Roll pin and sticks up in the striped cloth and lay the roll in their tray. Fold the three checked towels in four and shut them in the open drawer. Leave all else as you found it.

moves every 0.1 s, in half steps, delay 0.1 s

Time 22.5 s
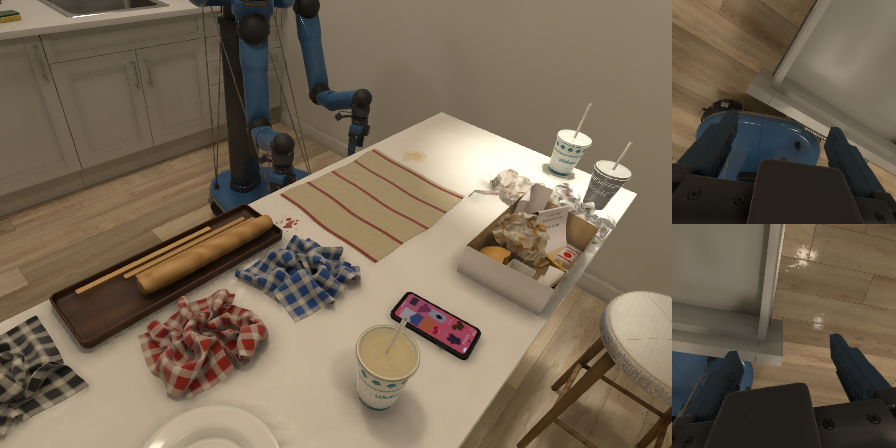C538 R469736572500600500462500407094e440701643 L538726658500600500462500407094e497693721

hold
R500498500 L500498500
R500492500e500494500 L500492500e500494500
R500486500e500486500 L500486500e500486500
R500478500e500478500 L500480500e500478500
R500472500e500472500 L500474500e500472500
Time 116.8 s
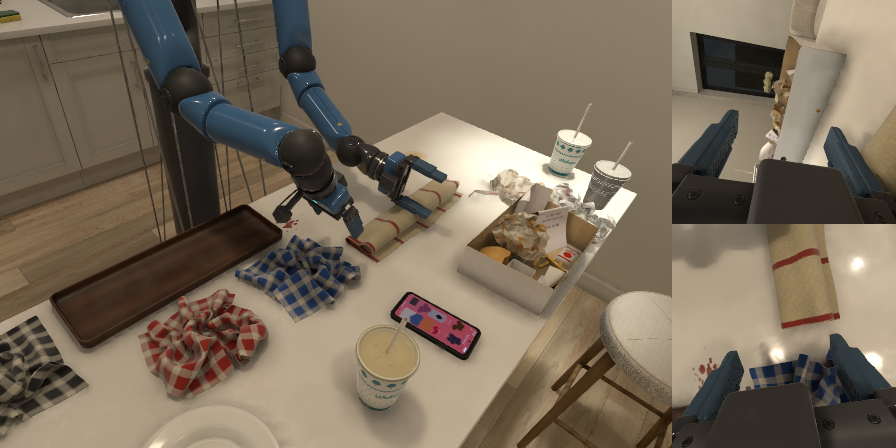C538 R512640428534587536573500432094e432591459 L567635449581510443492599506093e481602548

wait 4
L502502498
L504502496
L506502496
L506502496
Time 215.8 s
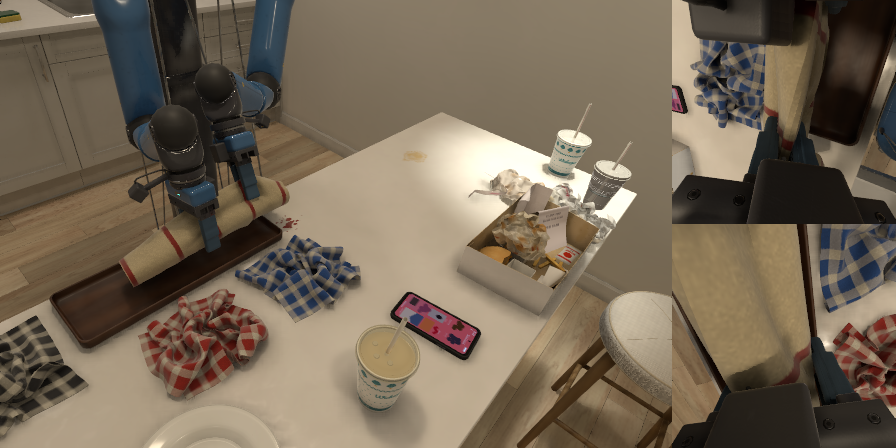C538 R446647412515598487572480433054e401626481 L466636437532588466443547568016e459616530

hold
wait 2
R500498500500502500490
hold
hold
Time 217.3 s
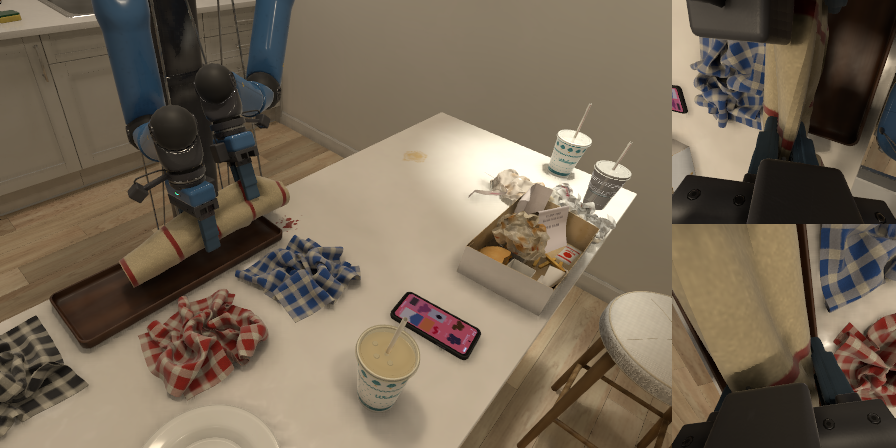C538 R446647412515598487571480433053e401626481 L466636437532588466443547568016e459616530

hold
hold
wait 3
R502498502
R504498504
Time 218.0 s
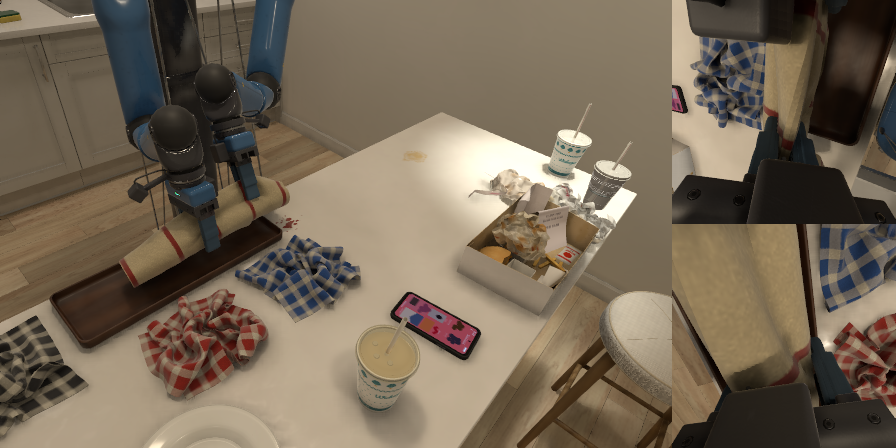C538 R446647412515598487571480433053e401626481 L466636437532588466443547568016e459616530

R504500504
hold
hold
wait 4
B500498500
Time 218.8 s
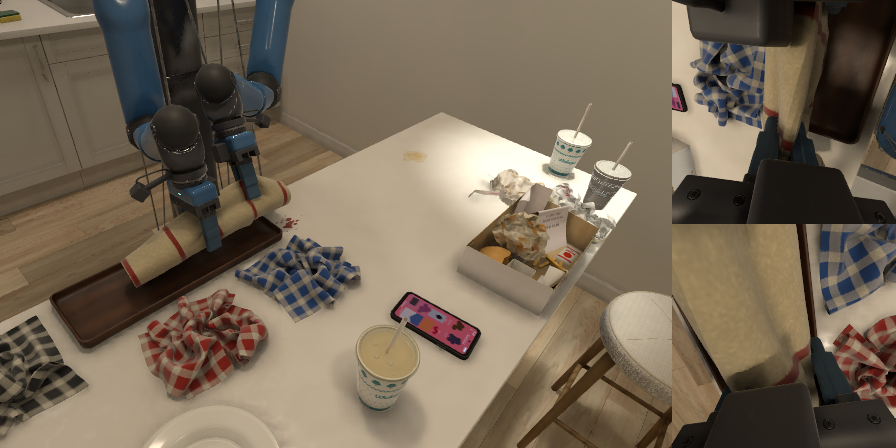C538 R447647412515598487571480433053e401626481 L466636438532588466443547568015e459616530

B500497500
B500496500
B500495500
B500494500
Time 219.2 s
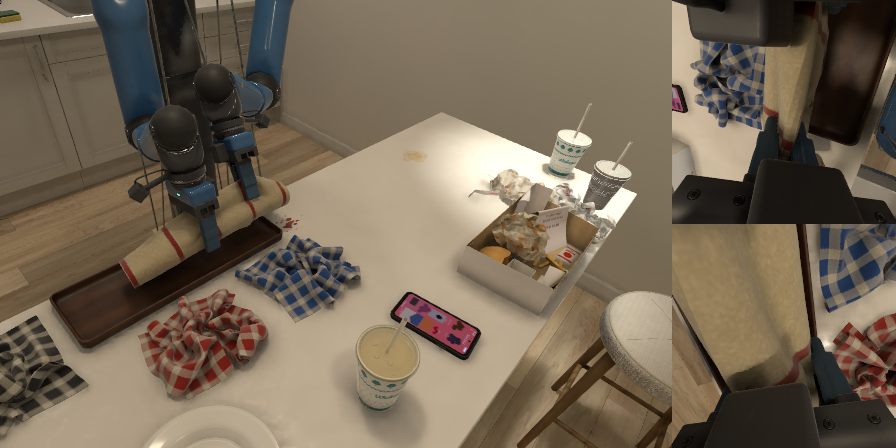C538 R446647411515598487571480433053e400626479 L465636437532588466443547568015e458616528

B500493500
B500492500
B500492500
B500491500
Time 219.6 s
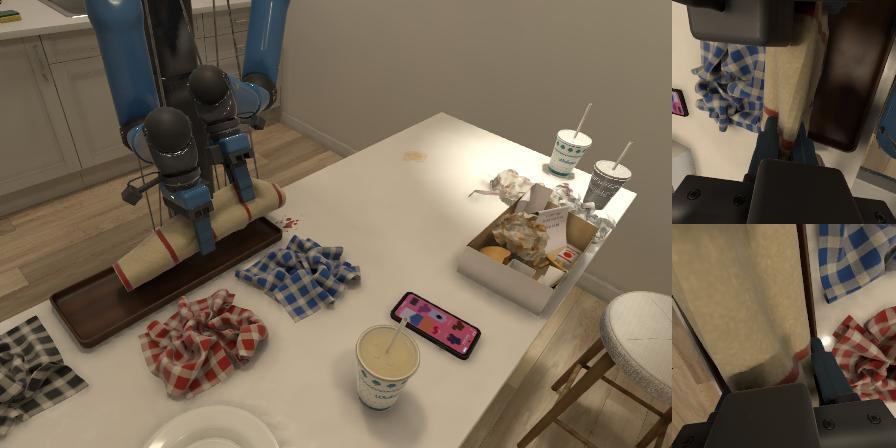C538 R444647409515598487571480433053e397626477 L463636434532588466443547568015e456616526

B500490500
B500490500
B500490500
B500490500
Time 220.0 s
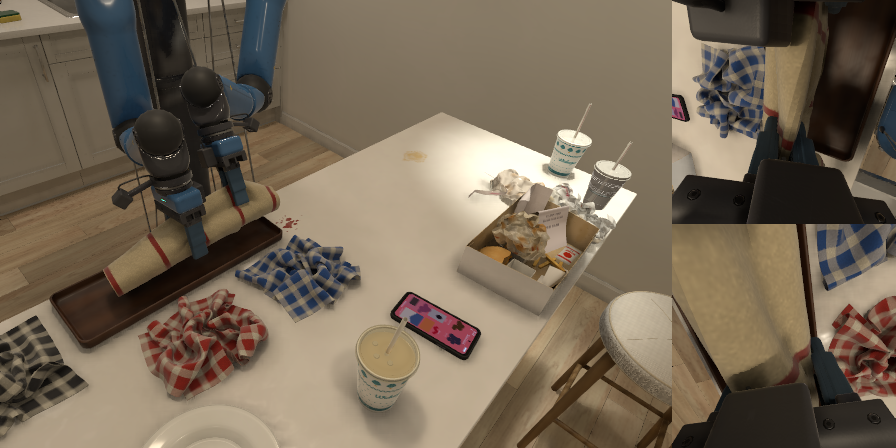C538 R441647406515598487571480433053e394626474 L460636431532588466443547568015e453616523

B500489500
B500490500
B500490500
B499491500
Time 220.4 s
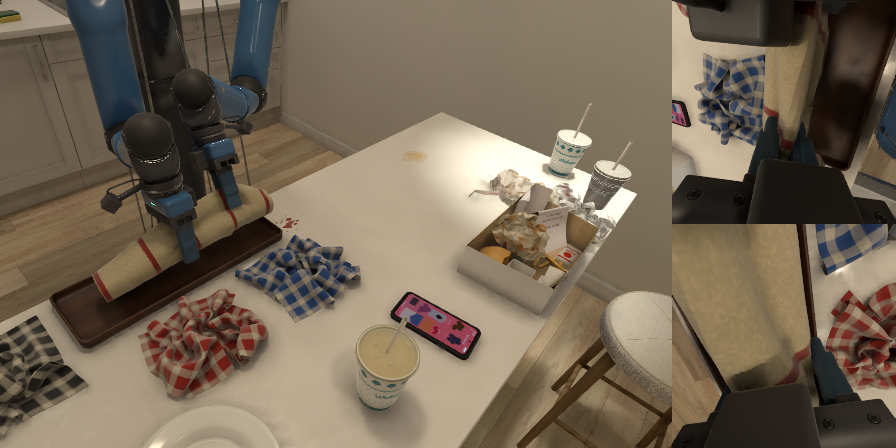C538 R438647402515598487571480433053e391626471 L457636428532588466443547568015e450616519

B499491500
B500492500
B500492500
B500493500
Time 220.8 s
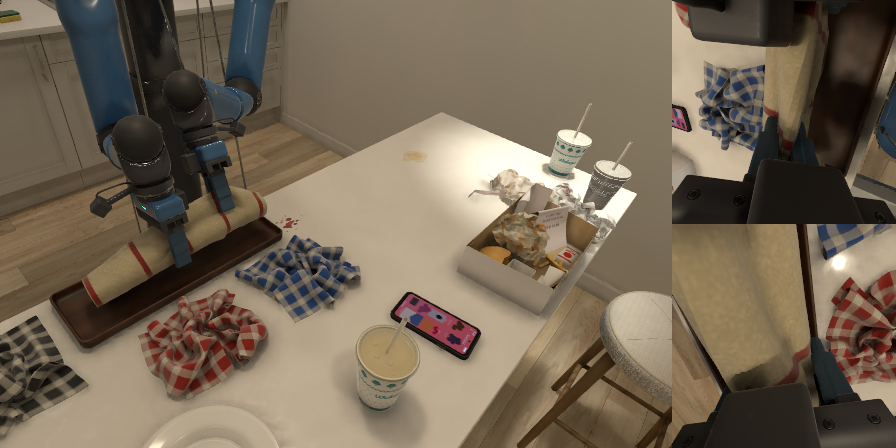C538 R435647400515598487571480433053e389626468 L454636425532588466443547568015e447616517

B500494500
B500495500
B500496500
hold
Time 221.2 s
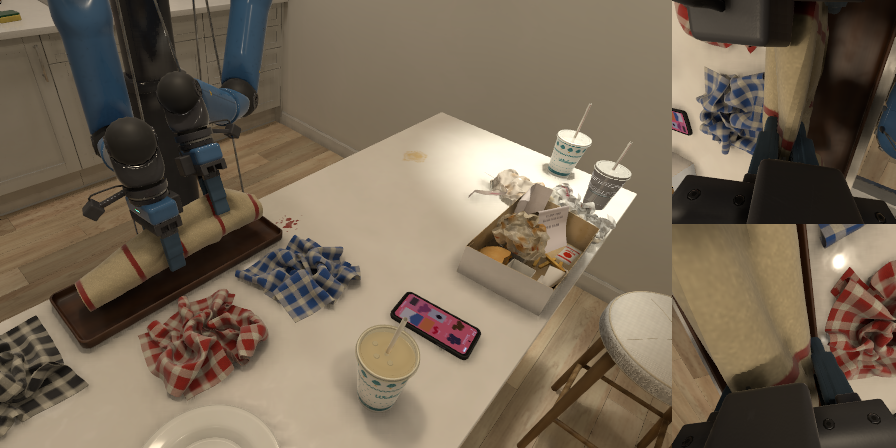C538 R433647398515598487571480433053e387626466 L452636423532588466443547568015e445616515

hold
hold
hold
hold
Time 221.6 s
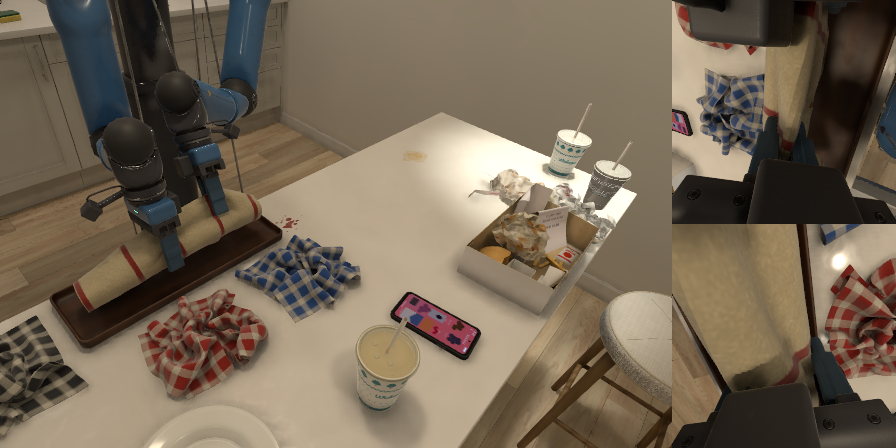C538 R433647398515598487571480433053e387626466 L452636423532588466443547568015e445616515

hold
R498498500 L498498500
hold
hold
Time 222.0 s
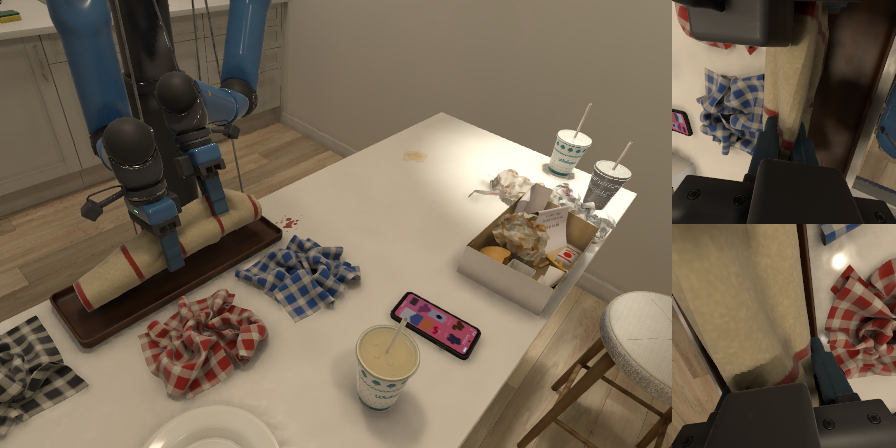C538 R433647397515598487571480433053e387626466 L452636423532588466443547568015e445616515

R502498502
hold
L500498502
hold
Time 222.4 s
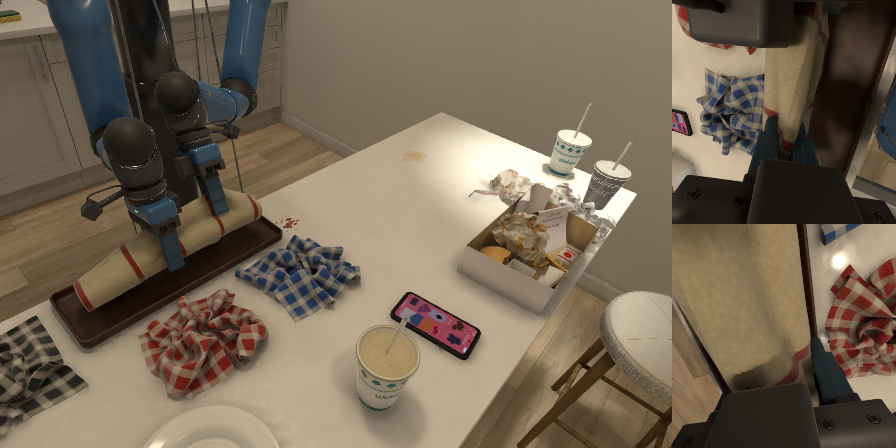C538 R433647398515598487571480433053e387626466 L452636423532588466443547568015e445616515

hold
hold
hold
hold
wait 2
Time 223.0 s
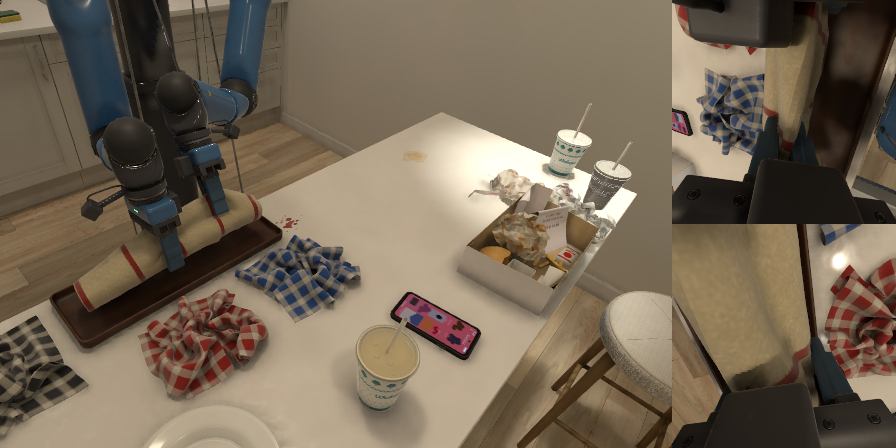C538 R433647398515598487571480433053e387626466 L452636423532588466443547568015e445616515

hold
hold
hold
hold
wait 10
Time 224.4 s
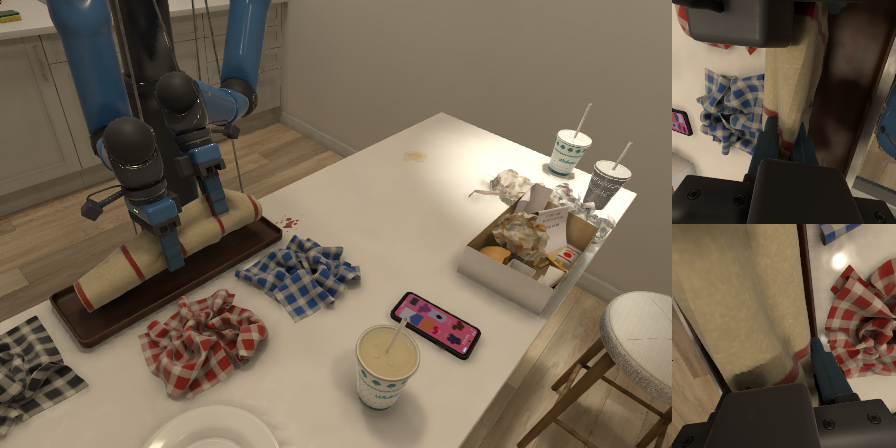C538 R433647398515598487571480433053e387626466 L452636423532588466443547568015e445616515

hold
hold
hold
hold
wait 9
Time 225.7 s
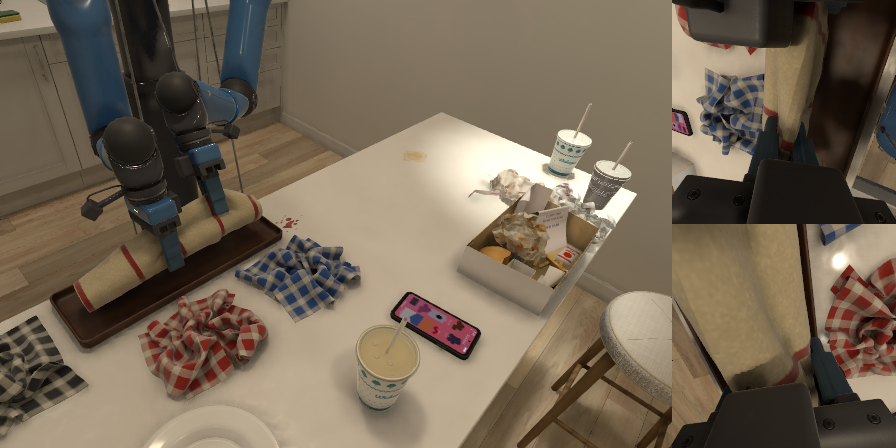C538 R433647398515598487571480433053e387626466 L452636423532588466443547568015e445616515

hold
hold
hold
hold
hold
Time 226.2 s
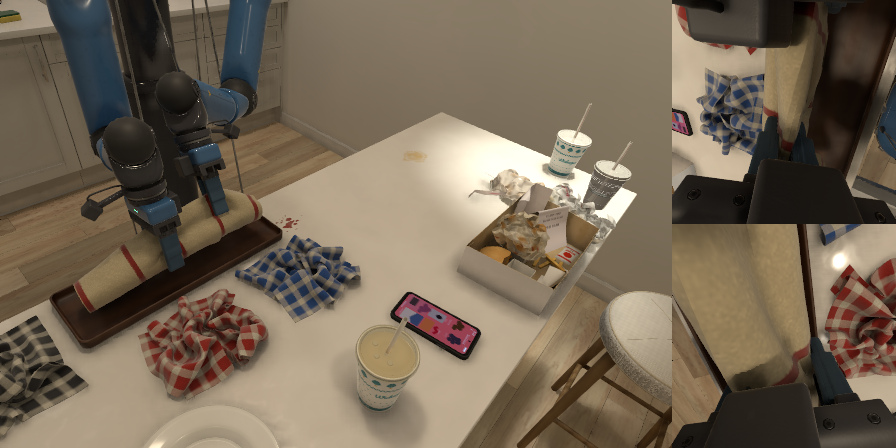C538 R433647398515598487571480433052e387626466 L452636423532588466443547568015e445616515

hold
R500504502500500500500 L500502502500500502500
R498510502502500502500 L500508502
R498516502502500504500 L498514502502500504500
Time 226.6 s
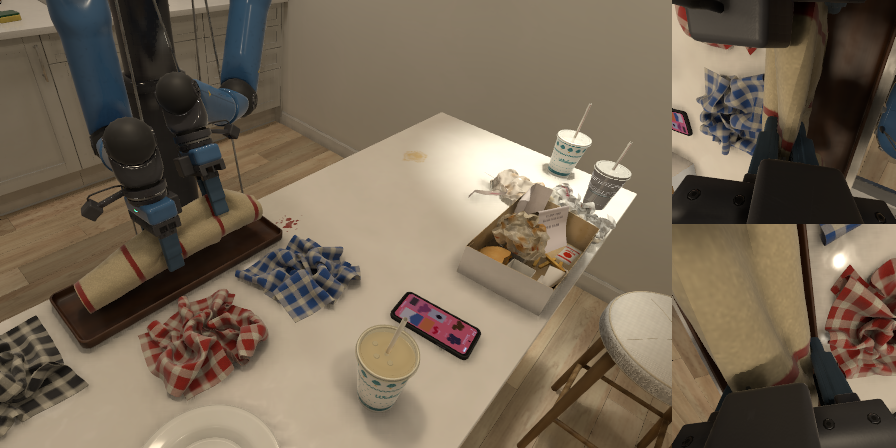C538 R433648398515598487571481432052e387626466 L452637423532589467443546568015e446616515

R498520502502500504500 L498518502504500506500
R498522502504500504500 L500520500504502506500
R498520500504500504490 L500520500502502506500
R498516500 L500516500502500506500
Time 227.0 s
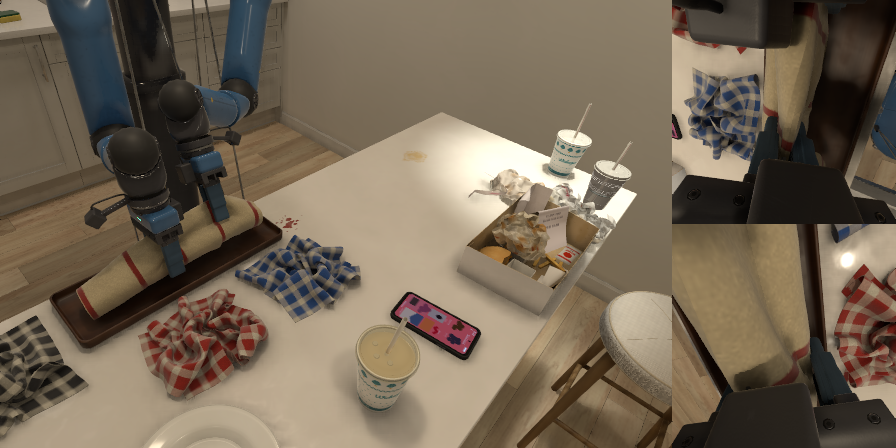C538 R433652398511599491572486432051e387626466 L452641423529590469442543569016e446616515

R498512502500498502500 L498510502
hold
L498498502
R500502500
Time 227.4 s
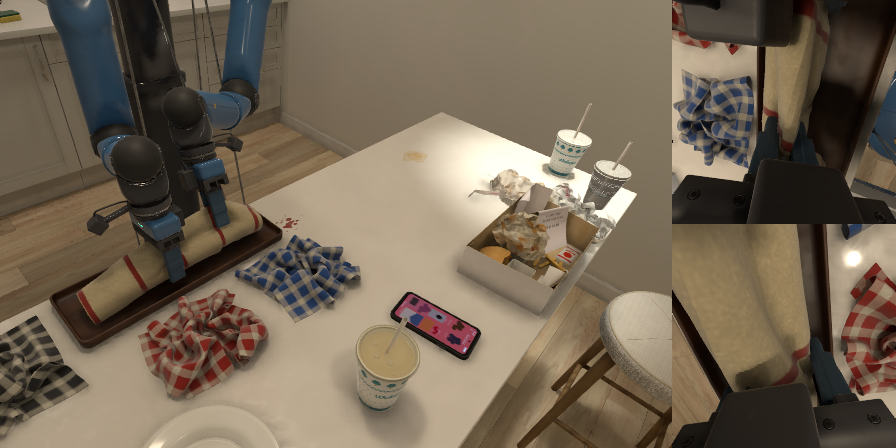C538 R432654398510599492572487432051e387626466 L452643423528591470441541569016e447616515

hold
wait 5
R500506500 L500500500
R500508500 L500504500
R500510500 L500506500
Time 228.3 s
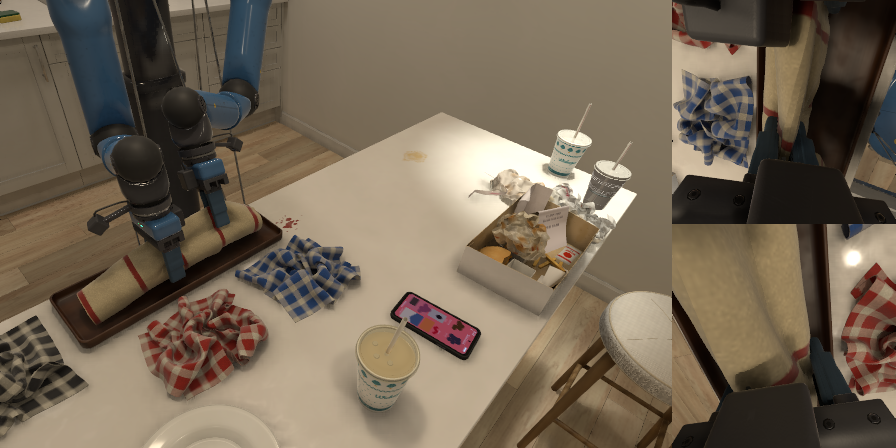C538 R432654398510599491572487432051e387626466 L452644423528591470441541569016e447616515

R500512502 L498506502
R500514502 L498504502502502500500
R500514500 L498504500
R498512500 L500506500
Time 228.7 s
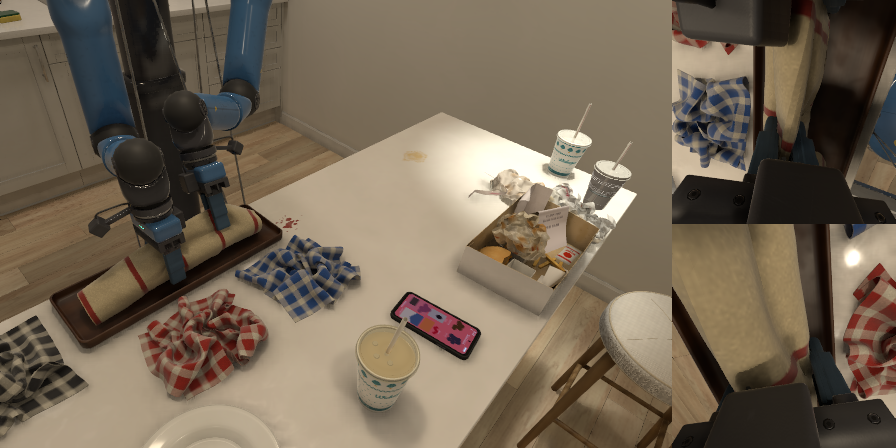C538 R432656398510599491572487432050e387626467 L452646423528591470441541570016e447616516

R500496500 L500494500500500500500
hold
hold
hold
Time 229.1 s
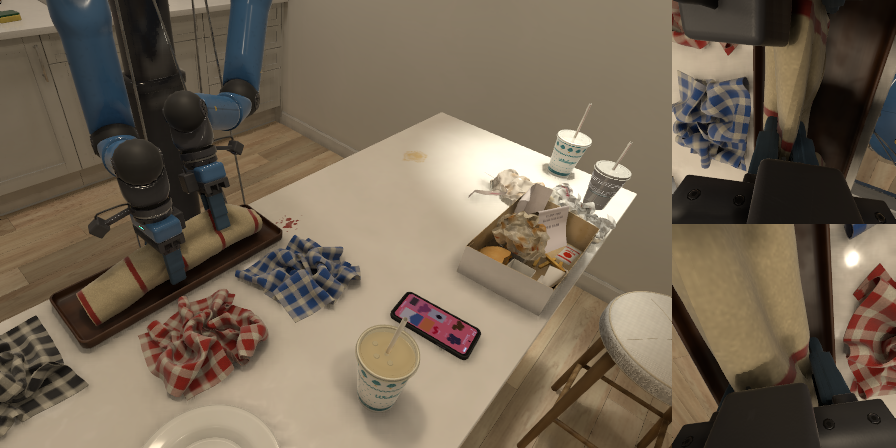C538 R432656398510599492572487432050e387626467 L452646423527591470441540570016e447616516

hold
hold
hold
hold
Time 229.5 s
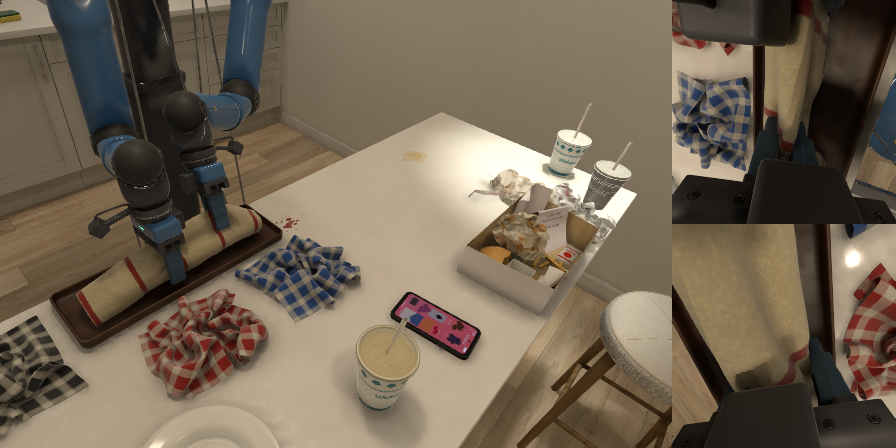C538 R432656398510599492572487432050e387626467 L452646423527591470441541570016e447616516

hold
hold
hold
hold
